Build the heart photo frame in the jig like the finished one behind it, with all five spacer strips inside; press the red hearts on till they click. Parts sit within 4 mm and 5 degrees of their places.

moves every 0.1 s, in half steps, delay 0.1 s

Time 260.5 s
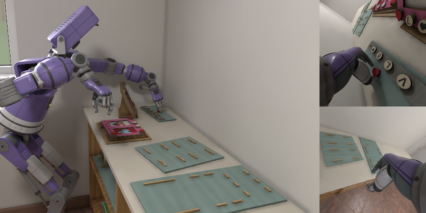C517 R443602568500600500593500464027t515518625i515576626m506543574r490540566e362576534 L504658760530595508475500597026t515481625i515425626m506456574r490460566e419589765

hold
hold
L504502500498500508500t501500499e518514480
L506500501497500514500e534520464
L504502497
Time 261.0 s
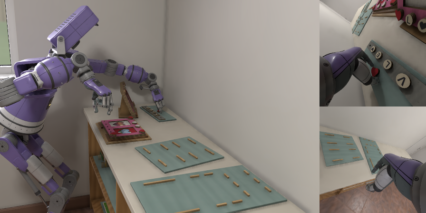C517 R443602568500600500593500464027t515518625i515576626m506543574r490540566e362576534 L504659760527596507474500597026t515481624i515425625m506456574r490460566e420591763

L501504498500500504500i499500500
hold
hold
Lt500500501i500499500
hold
Li500498500
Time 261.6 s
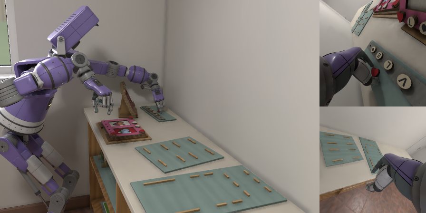C517 R443601568500600500593500464027t515518625i515576626m506543574r490540566e362576534 L504659760524597506475500597025t515481624i515426625m506456574r490460566e424592759

Li500499500
hold
Lt499501500
Lt499497500i500503500
L502502501t500494500i500505500
hold
Lt499494500i500505500
